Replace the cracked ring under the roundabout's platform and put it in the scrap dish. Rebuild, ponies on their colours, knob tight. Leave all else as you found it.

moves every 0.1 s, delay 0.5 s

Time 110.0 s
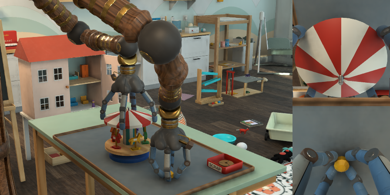C515 R525662595500600500402500518028t500477679i524500679m500524678r477500678e512533509 L487626650500600500518500598192t500606679i606500679m500394679r395500679e426552734

R499446501500473501500t500513493i482500490m500482490r517500490 L493477510t500505497
R499446501500467501500i481500490m500481490r518500490 L485474521
R497447503499465501500i482500490r517500490e519442508 L476481532
R495448507499465500500t500512494i482500491m500482491r516499492e517443512 L471490541
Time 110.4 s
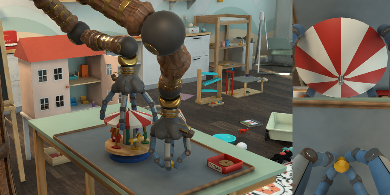C515 R525647595501600500401501511026t500478678i523500678m500523678r478500677e516521506 L486626650500600500518500598196t500610679i610500678m500390678r391500678e426551734

R488454517500465500500e515455520 L469495545
R480464527500465501500 L468496545
R474479536499464501500 L469496544
R471491542499465501500i484500491m501483491r516500491 L469496545
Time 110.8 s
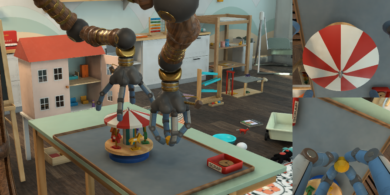C515 R525624595500600500405500468025t500478678i523500678m500523677r478500677e524497506 L482617656500600500518500598196t500617675i617500675m500383675r383500675e419547743

R469498544500465501500t500511494i485500492m501484492r515500492 L469496545
R469500543500465500500 L469496544
R469500542500465500500m501485492r514500492 L469496543
R469499542500466501500 L469495543
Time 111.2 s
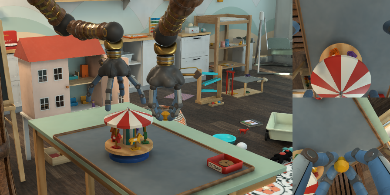C515 R519606604501600500435500424025t500478678i523500678m499523678r478500678e531482518 L469614675501600500518500598196t500617675i617500675m500383675r383500675e399541756

R469499543501467501500e503500559 L471495541
R469500542501469500500e500499559 L473496537
R472500538501476500500 L480497528
R477501532501483501500m500484491 L488498516
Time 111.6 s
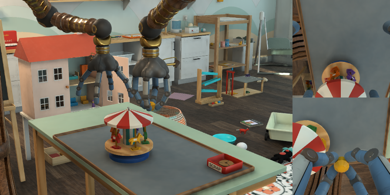C515 R505605623500600499485499401026t500478678i523500678m500523678r478500678e537482543 L455613695500600500518500598196t500617675i617500675m500383675r383500675e376530766

R486505519501491501500 L495498506
R494509507501497500500
Rt500509495i487500493m500486493r512500494 L500499498
R499501498t500508496i489500495m500489495r509500496
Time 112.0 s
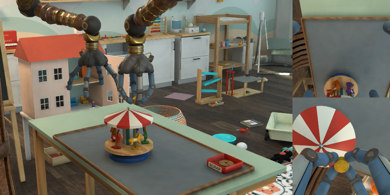C515 R492605642500600499533499406026t500478678i523500678m500523678r478500677e537482568 L443611712500600500518500598196t500617675i617500675m500383675r383500675e357519769

hold
R499500499
Rr510500495
hold
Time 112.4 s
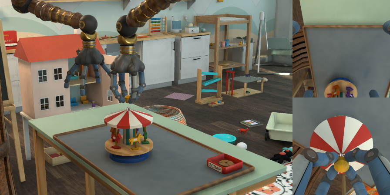C515 R486608650500600499544499410025t500478678i523500678m500523677r478500677e536485575 L441611716500600500518500598196t500617675i617500675m500383675r383500675e355518769

L500499497
hold
hold
L500499498
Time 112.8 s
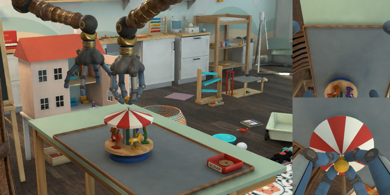C515 R486608650500600500544500410026t500478678i523500678m500523678r478500678e536485575 L441611716500600500518500598196t500617675i617500675m500383675r383500675e355517769

hold
hold
R500502498
R500505497
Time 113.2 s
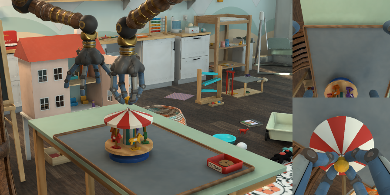C515 R486608650500600500544500410026t500478678i523500678m500523678r478500678e536485575 L441611715500600500518500598196t500617675i617500675m500383675r383500675e355518769

R500505497
R500504498
R499504498t500507496i490500495m501489495r509500496
R499504498
R499504499
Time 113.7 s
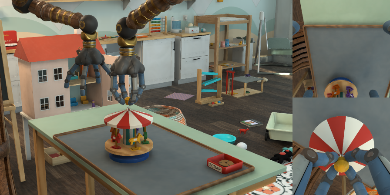C515 R486610650500600500544500410026t500478678i523500678m500523678r478500678e536486575 L441611715500600500518500598196t500617675i617500675m500383675r383500675e356518769

R499503499
Rt500508496i489500494m500488494r510500495
hold
hold
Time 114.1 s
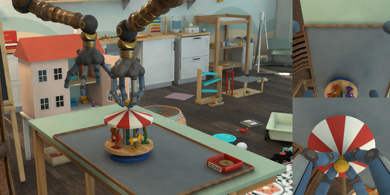C515 R486612650500600500544500410026t500478678i523500678m500523678r477500678e536488575 L441611715500600500518500598196t500617675i617500675m500383675r383500675e355518769

R500502498
R500505498500503500500i488500494m501487493r511500494
R499504499500521500500
R499501499500540500500t500510495i487500493m501486492r513500493
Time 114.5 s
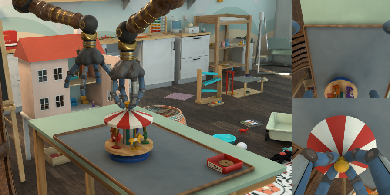C515 R486613650500600500544500410026t500478678i523500678m500523678r477500678e536488575 L441611715500600500518500598196t500617675i617500675m500383675r383500675e356518769

R499501499500548500500t500512494i484500492m500483491r515500492e499522487
R499501499500550499500t500513493i481501490m500481489r517499491
R499501499500551499500
R499501499500551500500t500513493m499480490
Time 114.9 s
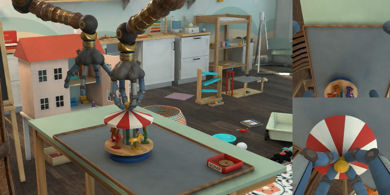C515 R486614650500600500532500405026t500478678i523500678m500523678r478501677e536491574 L441611715500600500518500598196t500617675i617500675m500383675r383500675e356518769

R499501499500550500500
R499501499500551500500
R498501499500552500500e492529488
R498501500500553499500
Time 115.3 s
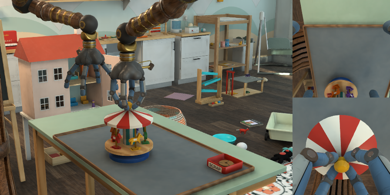C515 R486614650500600500459500409025t500478678i523500677m501523677r478501677e535502568 L441611715500600500518500598196t500617675i617500675m500383675r383500675e355518769

R498501500500553499500
R498501500500552500500
R498501500500552500500
R499501500501553500500
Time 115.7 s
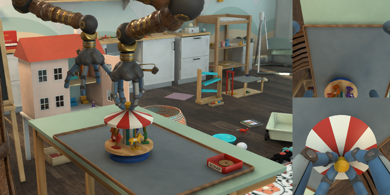C515 R486614650500600500407500464025t500478678i523500678m500523678r478500677e532514561 L441611715500600500518500598196t500617675i617500675m500383675r383500675e355518769

R499501500501554500500i481502490m499482490r515500492e481533490
R499501500500555500500
R499501500500555499500
R499501501500555499500
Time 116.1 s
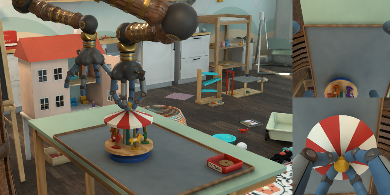C515 R486614650500600499409500541025t500478678i523499678m500522677r478500677e526529555 L441611715500600500518500598196t500617675i617500675m500383675r383500675e355518769

R499501501500555500500
R499501500501556500500
R499501500500557499500e466535499
R500501500500557499500
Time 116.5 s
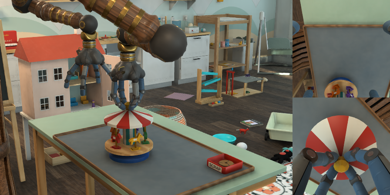C515 R487614650500600499469500595025t500478678i523499678m500522677r478500677e517544550 L441611715500600500518500598196t500617675i617500675m500383675r383500675e355518769

R500501500500558499500
R500501500500558499500e457534506
R500501500500558499500t500515492i483502491r517500491
R500501500500557499500e456528511
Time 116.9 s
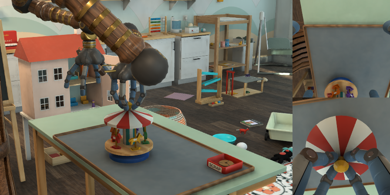C515 R486614650499600499551501586025t500477678i522499677m499522677r478500677e503560548 L441611715500600500518500598196t500617675i617500675m500383675r383500675e355518769

R500501499500553499500e470517508
R500501499500550499500e488506503
R500501499500549499500e498501501
R500501499500548499500t500513493i484499491e501500500
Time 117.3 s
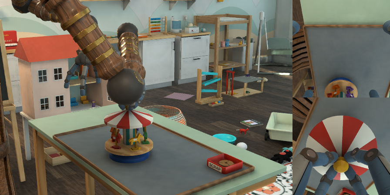C515 R486614650499600499599501517025t500478678i522500677m499522677r477499677e484575551 L441611715500600500518500598196t500617675i617500675m500383675r383500675e356518769

R500501499500547499500e501500500
R499501499500547499500e501500500
R499501499500545499500t500511494i487500493m501485492r514500493e501499500
R499501499500530500500t500504498i495500498m500494497r505500498e501499500
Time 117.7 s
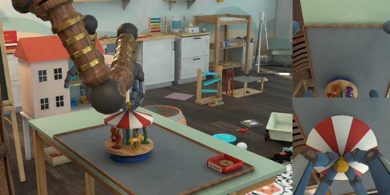C515 R486614650499600499582500443025t500478678i522501677m499523678r477500677e476579553 L441611715500600500518500598196t500617675i617500675m500383675r383500675e356518769

R500501499500512500500t500499500i500501500m499500500r499500500
R500501499500503500500i501500500m499501500r498499500
Rt500498500m499501500r498499500
Rt500498500i502500500m499502500r498499500
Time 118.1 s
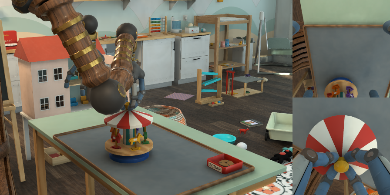C515 R486614650500600499525499403025t500478678i523500677m500523678r478500677e476579553 L441611715500600500518500598196t500617675i617500675m500383675r383500675e356518769

Rt500494500i505500500m500505500r495500500
Rt500493500i508500500m501508500r493500500
Rt500494501i506500501m501506501r494500501
R499499498501498500500i504500501
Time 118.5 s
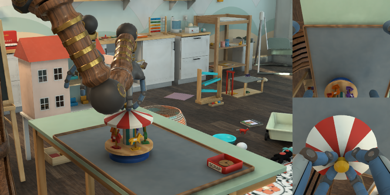C515 R486614650500600499515499401030t500476678i524500678m499525678r475500678e475579553 L441611715500600500518500598196t500617675i617500675m500383675r383500675e356518769

R499499498501479500500e520490495
R500499499500457500500t500499500
R500498499500447500500e547470493
R500498499500445501500
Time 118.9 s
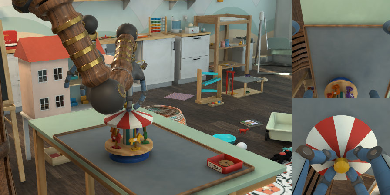C515 R486615650500600499515499401043t500469678i531500678m499532678r469500678e475579553 L441611715500600500518500598196t500617675i617500675m500383675r383500675e356518769

R500498499500444501500r499500500e543465496
R499498499500444501500
R499498498500445501500e539463500
R499498499500445501500
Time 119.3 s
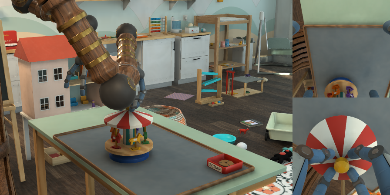C515 R486614650501600500563499422046t500468679i532500679m500533679r468500679e489572550 L441611715500600500518500598196t500617675i617500675m500383675r383500675e356518769

R500498499500445501500e533462504
R500499499500445501500
R500499499500446501500
R499499499500447501500e523465508
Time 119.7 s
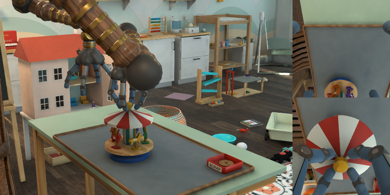C515 R486614650501600499600499496046t500467679i532500679m500533679r467500679e506556549 L441611715500600500518500598196t500617675i617500675m500383675r383500675e356518769

R499499498500448501500
R500499498500448501500e519465510
R500499499500448501500
R500499499500448501500
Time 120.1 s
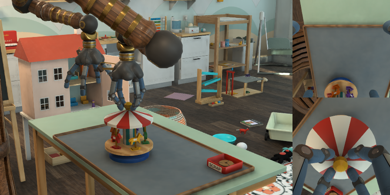C515 R486614650501600499569500572046t500467679i532500679m500533679r467500679e519540552 L441611715500600500518500598196t500617675i617500675m500383675r383500675e356518769

R499499499500448501500e513468513
R499499499500449501500
R499499498500450500500
R500499498500451500500e508472514
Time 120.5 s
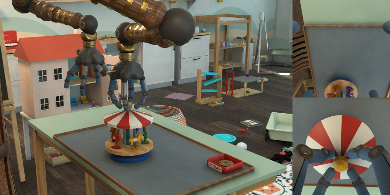C515 R486614650501600500496500600046t500467679i532500679m500533679r467500679e528525557 L441611715500600500518500598196t500617675i617500675m500383675r383500675e355518769

R500499499500451501500
R500499499500450501500e505473516
R500499499500450500500t500503500i498500500m500497500r502500500
R499499498500450500500t500508500i492500500m500491500r508500500e503474516
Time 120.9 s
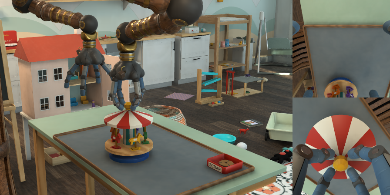C515 R486614650500600499426501567046t500467679i532500679m500533679r467500679e532512562 L441611715500600500518500598196t500617675i617500675m500383675r383500675e355518769

R499499498500452501500i490500500m500494500r510500500
R500499499501467501500i495500500m500494500r505500500
Rt500504500i499500500m500495500r505500500
R499499499500498500500t500503498i495500497m500494497r504500498
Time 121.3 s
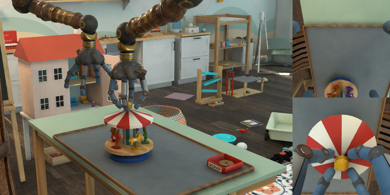C515 R486614650500600499400500497045t500468679i532500679m500532679r467500679e535500569 L441611715500600500518500598196t500617675i617500675m500383675r383500675e356518769

R499499499t500507496i488500493m500488493r510500494
R500499499500502500500t500506496i488500494r508500495
R500499499500518500500t500507496i488500494m501489494r509500495e500505496
R499498499500537499500t500508496i486500493m501486493r511500494
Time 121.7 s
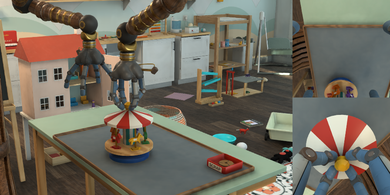C515 R486613650500600500413500451030t500476679i526500679m500525680r475500679e536493573 L441611715500600500518500598196t500617675i617500675m500383675r383500675e356518769

R499498499500547499500t500509495i484500492m501485492r513500493
R499499499501550500500t500511494i482500490m500482490r515500492
R499499499501550500500t500512493i480501489m500481489r516500491e496526484
R499498499500550499500
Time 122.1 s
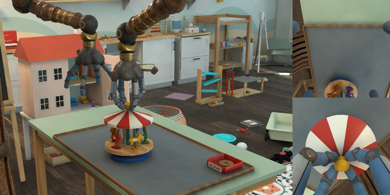C515 R486614650499600499408499461027t500477678i524500678m499523678r478500677e535494573 L441611715500600500518500598196t500617675i617500675m500383675r383500675e355518769

R499498499500550499500
R499498499500551500500e492528486
R499498499500552500500
R498498499500552500500m502482490
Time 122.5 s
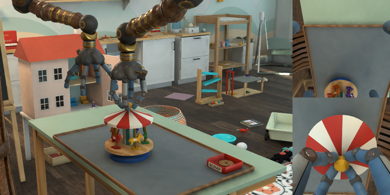C515 R486614650500600500406500533026t500477677i524500678m499523678r478500677e534505566 L441611715500600500518500598196t500617675i617500675m500383675r383500675e355518769

R498498499500552499500e488530488
R498498500500552499500
R498498500501552499500
R498498500501552500500e483532490
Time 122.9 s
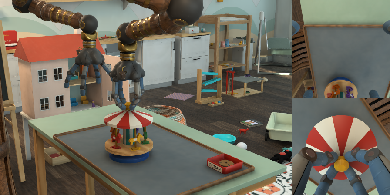C515 R487614650500600499457501590026t500477677i524500678m499522677r478499677e531518559 L441611715500600500518500598196t500617675i617500675m500383675r383500675e355518769

R499499499500552500500
R499499499500552499500
R499498500500553499500e474535494
R498498500500554499500
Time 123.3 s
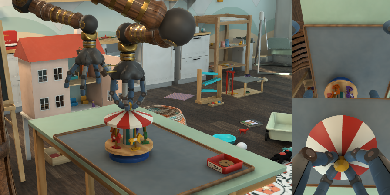C515 R487614650500600499535501594026t500477677i523500678m499522677r478499677e524533554 L441611715500600500518500598196t500617675i617500675m500383675r383500675e355518769

R499499500500555499500e470535497
R499499500501555499500
R499498500501555499500t500513494i482499491m502483491r517500491e465534501
R499498500500555499500
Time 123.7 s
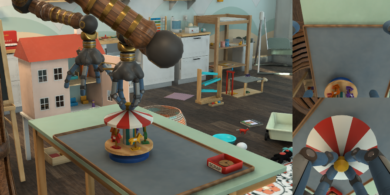C515 R487614650500600499592501540026t500477677i523500677m499522677r478499677e514547550 L441611715500600500518500598196t500617675i617500675m500383675r383500675e355518769

R499499500500554499500e461531507
R499499500500554499500
R499499500500553499500t500510494i484499492m502484492r515500492e458527511
R499499499500537499500t500504498i493499497m501493497r506500497
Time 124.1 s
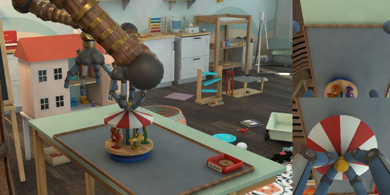C515 R486614650499600500591500458026t500477677i523500677m499523678r478499677e499563548 L441611715500600500518500598196t500617675i617500675m500383675r383500675e355518769

R500499499500516499500t500499500i500499500m500500499r500499500
Rt500499500i501500500m500501500r499500500
Rt500498500i502500500r499500500
Rt500498499i502500499m500501499r498500499
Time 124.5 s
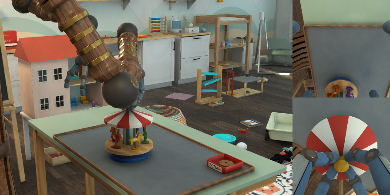C515 R486614650499600500530500405026t500478677i523501678m499523678r478500677e480577551 L441611715500600500518500598196t500617675i617500675m500383675r383500675e356518769

R499499499t500495500i504500499m500504499r496499499
Rt500493501i506500500m501507500r492499500
Ri506500501r494500501
R499500499500499500500
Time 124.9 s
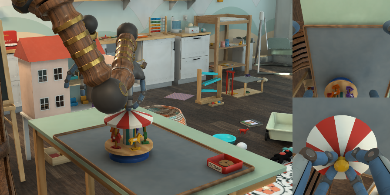C515 R486614650499600500516500401030t500476678i525501678m499526679r475500678e477579552 L441611715500600500518500598196t500617675i617500675m500383675r383500675e356518769

R499500499500481500500t500498500r499501501e519490497
R500499499500459500500
R501499498500448500500e544471491
R500499498500445501500
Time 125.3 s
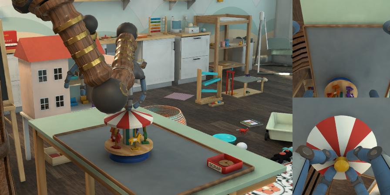C515 R486614650500600500517500401043t500469678i530500678m499531678r469499678e477579552 L441611715500600500518500598196t500617675i617500675m500383675r383500675e356518769

R499499498500444501500e543465495
R499499499501445501500
R500499499501445501500e537464500
R499499498500445501500i501500500
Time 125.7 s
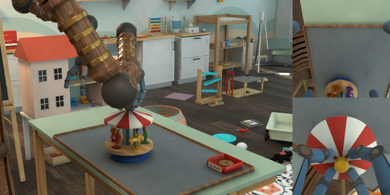C515 R486614650501600499563499422046t500467678i532500678m499533679r468500679e489571550 L441611715500600500518500598196t500617675i617500675m500383675r383500675e356518769

R499499498500445501500e533462505
R499499499500445501500
R500499499500447501500
R500499499500448501500e523464509
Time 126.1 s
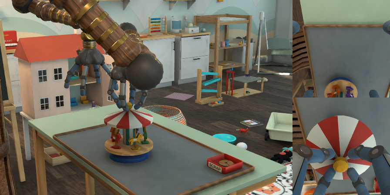C515 R486614650501600500600499496046t500467678i532500678m500533679r468500679e507556549 L441611715500600500518500598196t500617675i617500675m500383675r383500675e356518769

R500499498500448501500
R500499498500448501500
R499499499500448501500e516467512
R499499499500448500500
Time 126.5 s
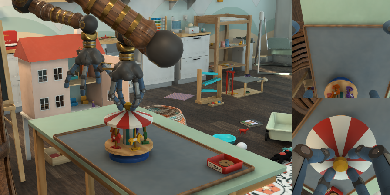C515 R486614650501600500570500571046t500467678i533500678m500533679r468500679e520540552 L441611715500600500518500598196t500617675i617500675m500383675r383500675e356518769

R500499499500448500500
R500499499500448501500e511469514
R500499498500449501500
R500499498500450500500e508470515
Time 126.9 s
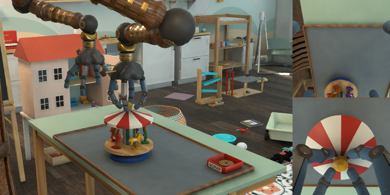C515 R486614650500600500497500600046t500467678i533500678m500533679r468500679e528525557 L441611715500600500518500598196t500617675i617500675m500383675r383500675e356518769

R499499499500450500500
R499499499500450501500
R500499498500451501500t500502500i498500500m500498500r502500500e504474514
R500499498500451500500t500507500i493500500m500492500r508500500
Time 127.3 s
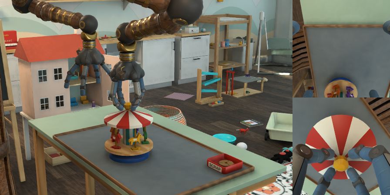C515 R486614650500600500427500568046t500467678i533500678m500533679r468500679e533511563 L441611715500600500518500598196t500617675i617500675m500383675r383500675e356518769

R499499498500452500500t500503500i498500500m500498500r502500500
R499499499500467500500t500504498i492500497m500492497r508500497
R500499499500487500500t500502500i497500500m500497500r503500500
Rt500503501m500497501r503500501
